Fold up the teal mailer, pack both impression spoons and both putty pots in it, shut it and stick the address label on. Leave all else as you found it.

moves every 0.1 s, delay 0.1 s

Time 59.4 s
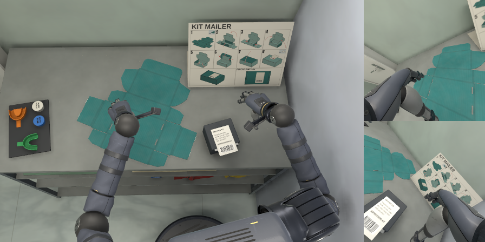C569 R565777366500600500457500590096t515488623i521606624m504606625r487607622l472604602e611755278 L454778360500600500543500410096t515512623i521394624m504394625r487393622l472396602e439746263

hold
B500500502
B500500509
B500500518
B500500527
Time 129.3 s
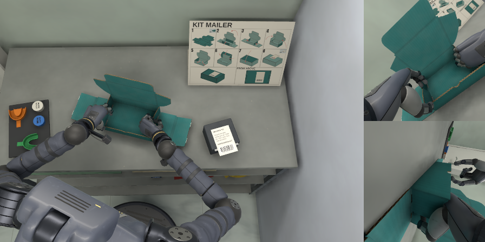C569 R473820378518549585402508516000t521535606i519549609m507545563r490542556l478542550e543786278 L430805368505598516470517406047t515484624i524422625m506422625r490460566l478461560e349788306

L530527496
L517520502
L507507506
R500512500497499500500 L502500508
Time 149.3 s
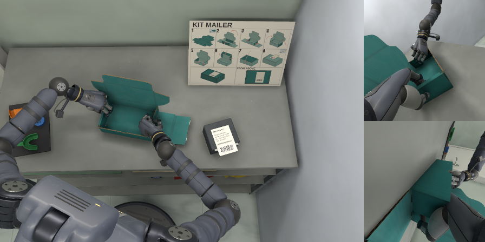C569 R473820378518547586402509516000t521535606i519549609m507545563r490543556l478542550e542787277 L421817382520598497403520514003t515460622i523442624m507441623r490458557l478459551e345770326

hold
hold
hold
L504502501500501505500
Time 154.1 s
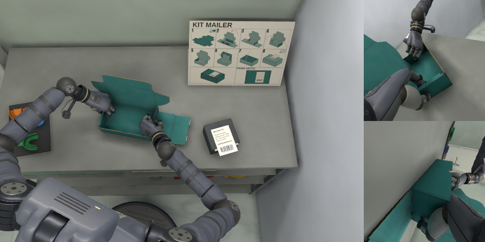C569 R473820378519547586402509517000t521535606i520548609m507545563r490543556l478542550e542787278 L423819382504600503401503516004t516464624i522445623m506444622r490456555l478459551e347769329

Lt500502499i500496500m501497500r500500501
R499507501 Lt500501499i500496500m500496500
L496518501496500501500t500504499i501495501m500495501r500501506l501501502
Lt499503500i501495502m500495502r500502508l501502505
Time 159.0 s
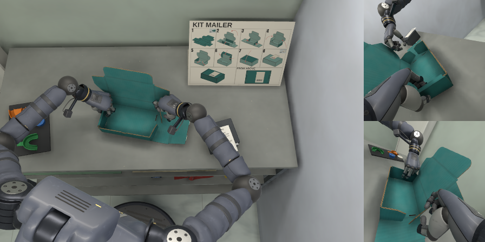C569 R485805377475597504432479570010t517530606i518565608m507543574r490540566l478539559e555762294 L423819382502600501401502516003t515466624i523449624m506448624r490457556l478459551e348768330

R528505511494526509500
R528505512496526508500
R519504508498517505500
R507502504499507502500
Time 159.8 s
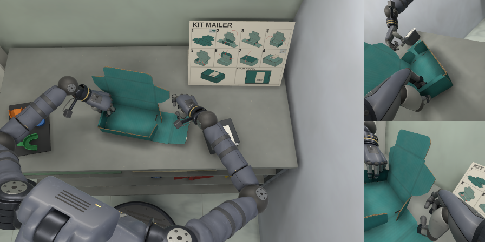C569 R497806382464593509468479592009t517530606i518565608m507543574r490540566l478539559e560763286 L423819382502600501401502516003t515466624i523449624m506448624r490457556l478459551e348768330

hold
R499501501
R498500501
R499500501
hold
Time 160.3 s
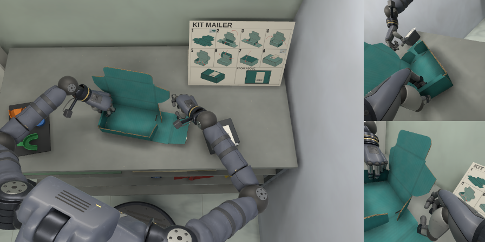C569 R496806382464593509468479592009t517530606i518565608m507543574r490540566l478539559e560763286 L423819382502600501401502516003t515466624i523449624m506448624r490457556l478459551e348768330

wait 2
Rt503501501i500502501m500500501
Rt522511503i498515508m499502515r500499504l501500501
Rt541529497i500544509m497524543r499504529l501498511
Rt543545483i503562497m497575545r495542553l494518538
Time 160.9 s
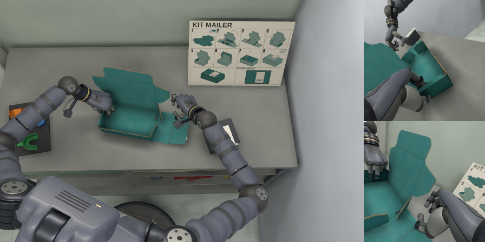C569 R496806382464593509468479592009t532536610i516575614m506543585r490539569l479538560e561763286 L423819382502600501401502516003t515466624i523449624m506448624r490457556l478459551e348768330

Rt523553471i509553485m499604509r491595532l483561539
Rt498547470i508528485m501580482r492596498l479580511
Rt490529479i506510492r498557477l486561486
Rt493511490i502504497m500504497r502511492l497518491
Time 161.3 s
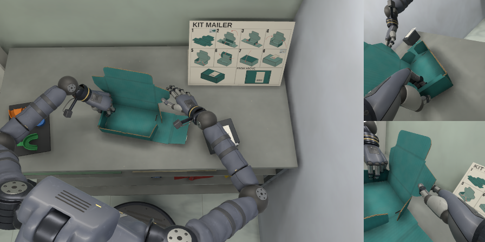C569 R496806382464593509468479592031t565597578i524637603m504648607r481636607l460608597e561763286 L423819382502600501401502516003t515466624i523449624m506448624r490457556l478459551e348768330

Rt497495505i496484513m499484512r502492506l500502498
Rt495480513i491451526m499430519r503456519l503481511
Rt485466514i492423522m501402485r505415499l510447509
Rt473458503i497430507m503422456r506416461l517428480
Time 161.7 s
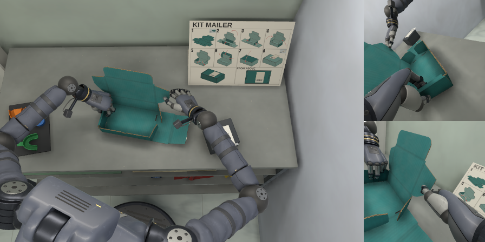C569 R496806382464593509468479592011t557594582i520619618m503622622r484624613l460611595e561763286 L423819382502600501401502516003t515466624i523449624m506448624r490457556l478459551e348768330

Rt471463496i500461498r505452448l514447459
Rt481477494i501487498r502488466l510481463
Rt491490497i500497499m500498493
Rt495497496i501496499m500500495r500500496l500500495
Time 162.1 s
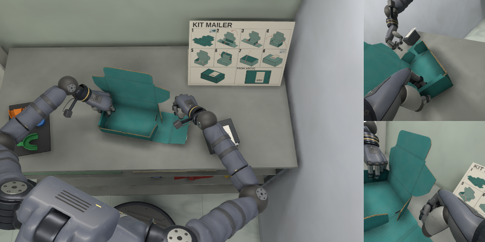C569 R496806382464593509468479592000t525547584i517552626m506544578r490540568l478539562e561763286 L423819382502600501401502516003t515466624i523449624m506448624r490457556l478459551e348768330

R498502501499505501500t497498498i500496499m500500497l500500498
R493503499499517503500r500500499 L499513499
R490503498498526505500t499499499
R488502498499529506500 L499513499
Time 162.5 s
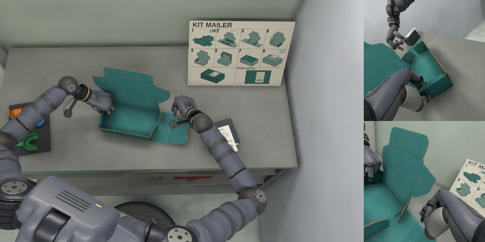C569 R495807381463592514484479597000t522544581i517548625m506544574r490540566l478539560e560765285 L423819382502600501401502516003t515467624i523449624m506448624r490457556l478459551e348768330

R489502499499530506500
R489502499499530506500
R489511499499525505500
R489529500499513503500
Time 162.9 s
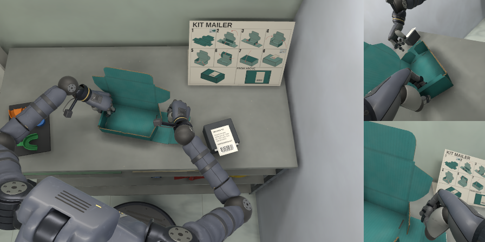C569 R490807380464589528528481594000t521544580i517548625m506544574r490540566l478539560e550779280 L423819382502600501401502516003t515467624i523449624m506448624r490457556l478459551e348768330

R485534499501506500500
R476521493505505497500
R470506491508507496500 L499513499
R470501497507507496500
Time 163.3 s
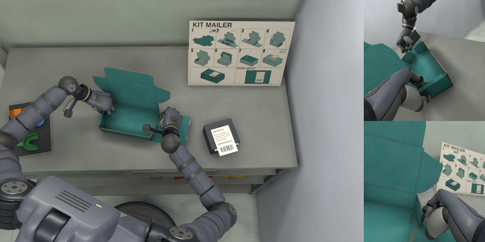C569 R482817378468588536538477590000t521544580i517548625m506544574r490540566l478539560e539789276 L423819382502600501401502516003t515467624i523449624m506449624r490457556l478459551e348768330

R473501504506507497500
R476503510507506497500
R479503515507506496500
R483503518508506495500
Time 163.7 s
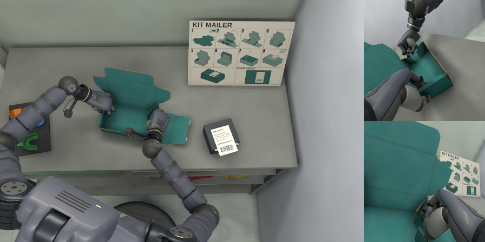C569 R473817379475585547545467583000t521544580i517548625m506544574r490540566l478539560e525796275 L423819382502600501401502516003t515467624i523449624m506448624r490456556l478459551e348768330

R487503518508505495500e479502510
R492503516506504496500
R499502509502502498500
R505500493496497502500i500501500
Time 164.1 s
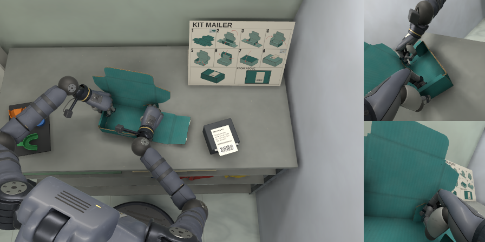C569 R467817386484581557548456576000t521544580i517547624m506544574r490540566l478539560e516797279 L423819382502600501401502516003t515467624i523449624m506448624r490457556l478459551e348768330

R513499482491494505500
R521500481490493506500i500501500
R524498486491493505500
R523494493492493504500i500498500e534487497
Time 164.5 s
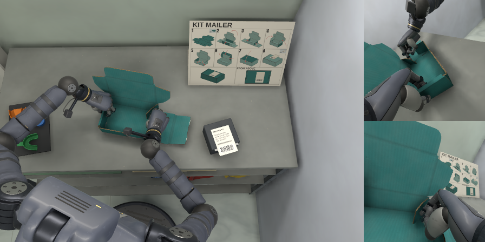C569 R472817380477585548545466582000t521544580i517547624m506544574r490540566l478539560e524797275 L423819382502600501401502516003t515467624i523449624m506448624r490457556l478459551e348768330

R520485499494494503500e530485504
R515475501496496502500i500499500e523486508
R508472494496493500500i500502501e522485507
R500479479494484498500i500502501e530481500
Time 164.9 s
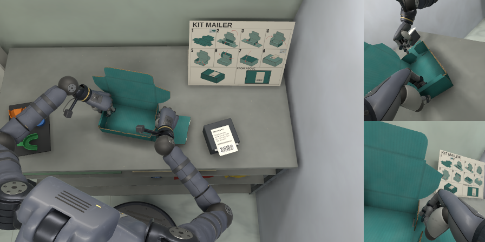C569 R480808377469587538539476589000t521544580i517547624m506544574r490540566l478539560e536791276 L423819382502600501401502516003t515467624i523449624m506448624r490457556l478459551e348768330

R499490466494477495500e539477491
R507501461497475494500
R509515470498480495500
R504534490498489498500
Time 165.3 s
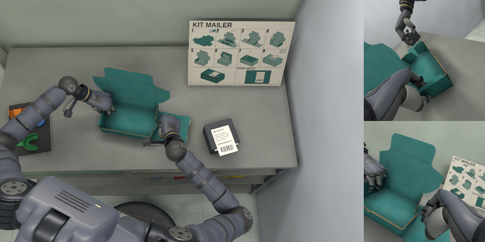C569 R482805361466591522507479598000t521544580i517548625m506544574r490540566l478539560e551782272 L423819382502600501401502516003t515467624i523449624m506449624r490457556l478459551e348768330

R494538508497497500500
R486522517494500500500
R480506517491500500500
R477500514490500500500
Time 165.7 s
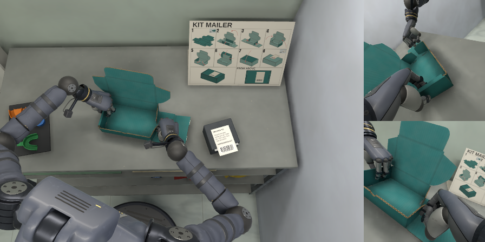C569 R479816363466593514502485599000t521544580i518548625m506544574r490540566l478539560e551783272 L423819382502600501401502516003t515467624i523449624m506448624r490457556l478459551e348768330

R476500508490500500500
R476499502488500500500
R477499497487500500500e485497524
R480499494487500500500
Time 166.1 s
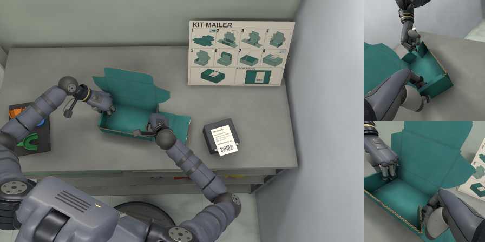C569 R468816364465594499501502600000t521544580i517548625m506544574r490540566l478539560e543783283 L423819382502600501401502516003t515467624i523449624m506448624r490457556l478459551e348768330

R484500491488500500500
R488501490490500500500
R496502496496500500500i500499500
R507501509506500500500
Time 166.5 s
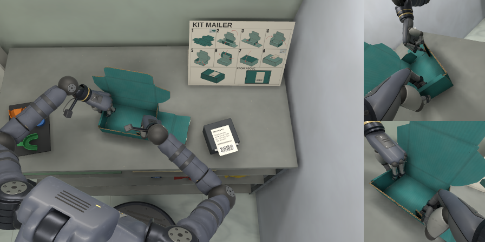C569 R462815360466593484502517598000t521544580i517549625m506544574r490540566l478539560e538782290 L423819382502600501401502516003t515467624i523449624m506448624r490457556l478459551e348768330

R518501516513500500500
R526503514517500500500i499499500
R528501508516500500500
R525496501512500500500i500501500
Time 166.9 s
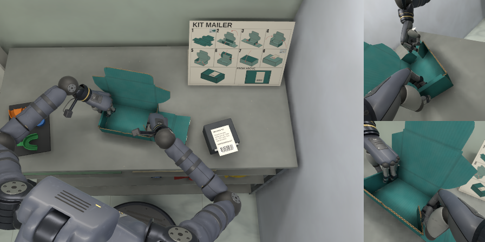C569 R471816365466594503501498600000t521544580i517547624m506544574r490540566l478539560e542783284 L423819382502600501401502516003t515467624i523449624m506448624r490457556l478459551e348768330

R519486498508500500500
R513475497505500500500
R498474494506501498500i500499500
R473483486510503494500i500498500e484513499
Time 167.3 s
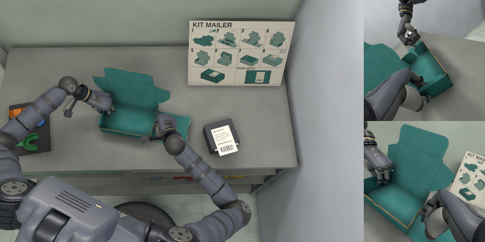C569 R478809364466593513501487599000t521544580i517548624m506544574r490540566l478539560e550781277 L423819382502600501401502516003t515467624i523449624m506448624r490457556l478459551e348768330

R463493484511505493500i500499500e473520499
R477497492i500501500e482513500
Re494504500
hold
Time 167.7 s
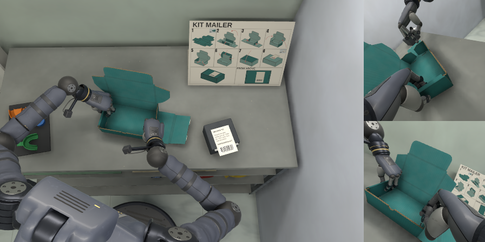C569 R467804359474593526505474596000t521544580i518546624m506544574r490540566l478539560e543786276 L423819382502600501401502516003t515467624i523449624m506448624r490457556l478459551e348768330

R501501502500500500500i500502501
Ri500502501
hold
R492502499501500499500
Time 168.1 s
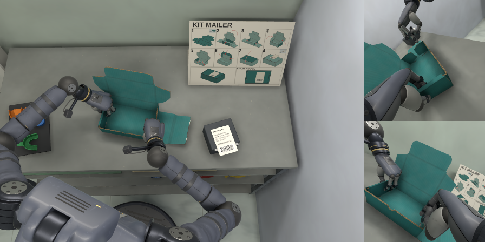C569 R468804359474593527505474596000t521544580i518547624m506544574r490540566l478539560e543787276 L423819382502600501401502516003t515467624i523449624m506448624r490457556l478459551e348768330

R476504492505500499500
R462507488508500498500
R458511490508500498500
R461517495507501498500e468516496
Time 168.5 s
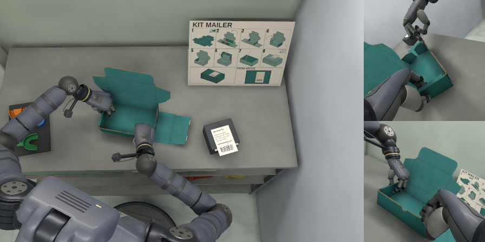C569 R456806355476591534504466594000t521544580i518547624m506544574r490540566l478539560e536791275 L423819382502600501401502516003t515467624i523449624m506448624r490457556l478459551e348768330

R467525500505501498500
R477524504503500499500
R490512507
R499501510
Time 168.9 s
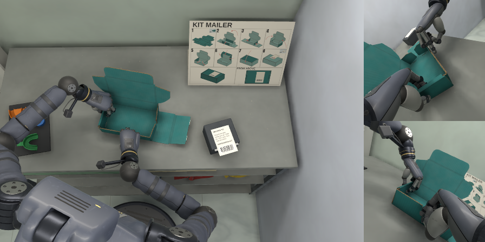C569 R445814355478589540504460591000t521544580i518547624m506544574r490540566l478539560e523797273 L423819382502600501401502516003t515467624i523449624m506448624r490457556l478459551e348768330

R502498510
R502499508i499502501
R502500507
R501500506
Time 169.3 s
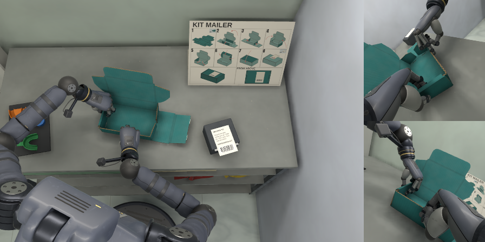C569 R445814357478589540504460591000t521544580i518544623m506544574r490540566l478539560e523797275 L423819382502600501401502515003t515466624i523449624m506448624r490457555l478459551e348768330

R501500505i499504501
R500501502i499507502
R499502496t500501500i498508503
R506496492500499500500i498509503
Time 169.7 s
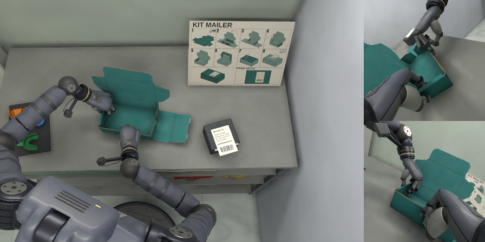C569 R444814357478589540504459591000t521543581i518544623m506544574r490540566l478539560e523797275 L423819383502600501401502515003t515467624i523449624m506448624r490457555l478459551e348768330

R523482492498498499500i499505502e526491499
R539476497496494498500i500501500e544480505
R549482504493489497500i500498499e556468509
R553490509490485496500
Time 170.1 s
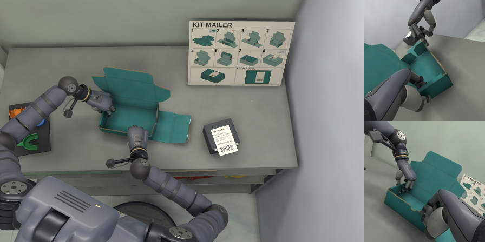C569 R456806354477590536497463593000t521544580i517549625m506544574r490540566l478539560e533793274 L424819382502600501401502515003t515466624i523449624m506448624r490457555l478459551e348768330

R553493511489483495500i500497499
R553494512489482495500
R554495513491481496500i500498500
R552497514495480497500
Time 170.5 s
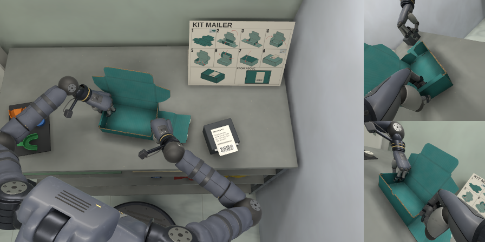C569 R476804357478596518475476594000t521544580i517547624m506544574r490540566l478539560e557773277 L424819382502600501401502515003t515466624i523449624m506448624r490457556l478459551e348768330

R548499515499480498500i500501500
R542499516502481499500
R527499512502488500500
R510500506
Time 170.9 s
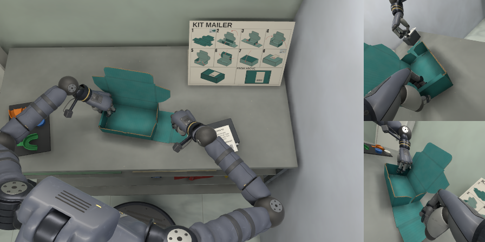C569 R498802363477597510446479582000t521544580i518546624m506544574r490540566l478539560e570755276 L424819382502600501401502515003t515466624i523449624m506448624r490457555l478459551e348768330

Ri500502501
hold
hold
Rt500500506i499508502m500500503
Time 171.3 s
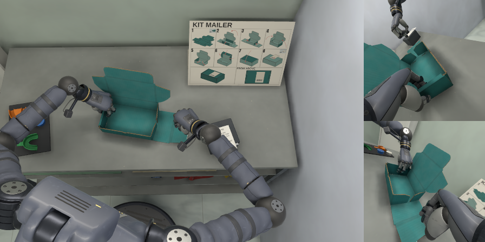C569 R499802363477597509445479581000t521544580i518547624m506544574r490540566l478539560e571754276 L424819382502600501401502515003t515466624i523449624m506448624r490457555l478459551e348768330

Rt498493527i499526505m499503520
Rt496470542i501543503m499524541
Rt495452534i503549498m500547543l501500500
Rt496453514i504529497m501557527
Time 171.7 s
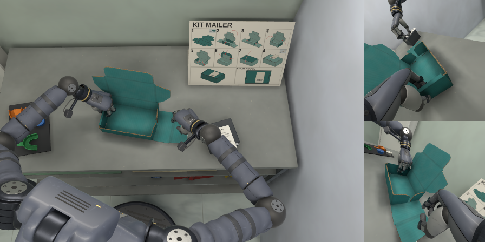C569 R499802363477597509445479581027t518527618i518580629m505556609r490540566l478539560e570754276 L424819382502600501401502516003t515466624i523449624m506448624r490457555l478459551e348768330

Ri503517496m501531509
Rt499488498i504507498m501518500
Rt500496499
hold
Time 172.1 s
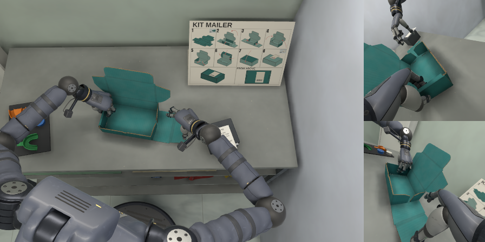C569 R499802363477597509445479581096t515489623i523605624m506603626r490540566l478539560e570754276 L424819382502600501401502516003t515466624i523449624m506448624r490457555l478459551e348768330

R500502502500499500500t500507501i500497501m500497500
R503504504501496499500t500512501i500488501m500488500
R507506506502493498500t500513501m500488500
R508507507502491498500t500512500i500489500m500488500
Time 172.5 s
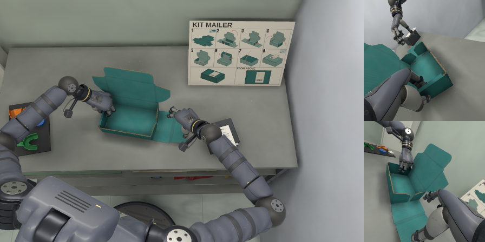C569 R500803364477597510442478578085t515497624i523596626m506597625r490540566l478539560e570754276 L424819382502600501401502515003t515466624i523449624m506448624r490457555l478459551e348768330

R508508507502490498500t500513500i500489500m500488500
R508508507502490498500t500513500i500489500m500488500
R508508506502490498500t500512500i500490500m500488500
R508508506502490498500t500509500i500489500m500489500
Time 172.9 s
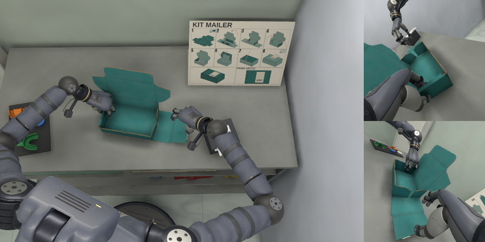C569 R503806366479597510430478568054t515513624i523583626m506582625r490540566l478539560e570754278 L424819382502600501401502515003t515466624i523449624m506448624r490457555l478459551e348768330

R508508506502490498500t500506499i500497499m500496499
R507509506502490498500t500499500i500498500m500498500
R507509506502490498500t500503500i500496500m500497500
R507510505501490498500t501518496i499488498m500489497r500500498l501501498
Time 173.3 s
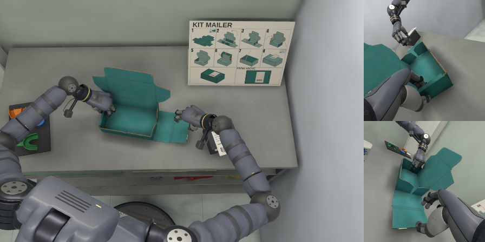C569 R507809367480597510420478556042t515519624i523577625m506575625r490540566l478539560e568757280 L424819382502600501401502515003t515466624i523449624m506448624r490457555l478459551e348768330

R506510505501490498500t500502500i500498500m500498500r500501500l501500500
R504511504501490498500m500503501r500500501
R503513502501490499500i501504501r500500501l500500501
R502514501500490500500e494503508
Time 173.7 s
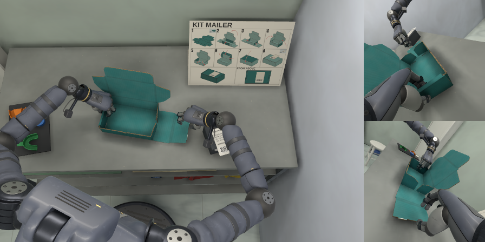C569 R509813368481598509413479544032t515524624i523572625m506571625r490540566l479539559e565759283 L424819382502600501401502515003t515466624i523449624m506448624r490457556l478459551e348768330

R500515501500491500500
R499519501500492500500t500499500
R497523501500494502500
R488516503501497505500
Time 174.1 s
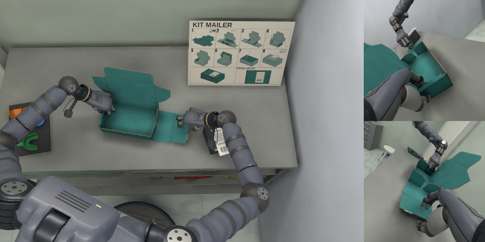C569 R509821368479598507407478531037t515521624i524573625m506573625r490540566l479539560e561761286 L424819382502600501401502515003t515466624i523449624m506448624r490457555l478459551e348768330

R478504505502499507500
R479488504502495508500
R485474503502490509500
R486464503503492509500
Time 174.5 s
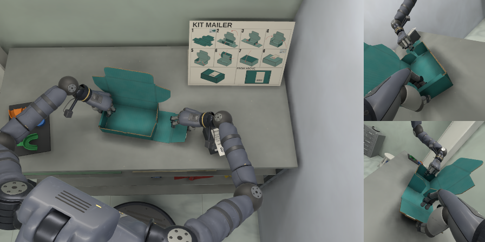C569 R502819369468595508408467524039t515520624i524573625m506573625r490540566l479539560e557766288 L424819382502600501401502515003t515466624i523449624m506448624r490457555l478459551e348768330

R481461504502497509500t500502500e503493503
R475462506502499510500e501494504
R470466507502500511500
R465472508502500511500t500503500
